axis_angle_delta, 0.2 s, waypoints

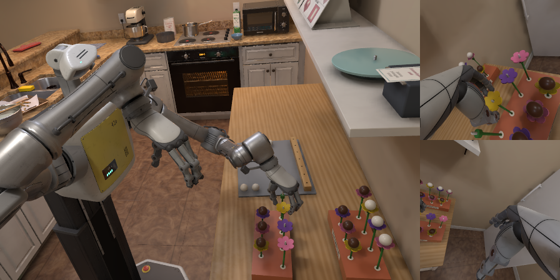R 464 -199 1348, 0 0 -100, 95 -32 0, 104, tips 9 -10 133, 25 112 135, 7 113 135, -11 113 131. L 679 96 986, 0 0 -100, -93 37 0, 45, tips 14 -20 134, 26 -82 135, 7 -81 135, -11 -45 63. Base. Camera 754 -713 1776, -31 79 -53, 95 30 -11

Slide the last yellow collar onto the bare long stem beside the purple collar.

right position: 0.0 0.0 0.0; thumb: 0.0 0.0 0.0; index: 0.0 0.0 0.0
left position: 0.3 -0.4 -0.4; rotation: 0.71 -0.38 0.59 0.1; gripper: 3.0; thumb: 0.0 -0.6 -0.1; index: -0.1 0.4 -0.1; middle: 0.0 0.2 0.0; ring: 0.0 0.0 0.0
base: 0.0 0.0 0.0
